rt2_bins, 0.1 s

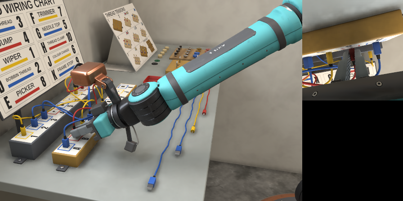R 753 244 55, 88 5 -47, -6 100 0, 11. Base. Camera 359 843 455, 28 -87 -41, -95 -31 0

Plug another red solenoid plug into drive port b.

0 128 128 128 128 128 128 255 128 128 128
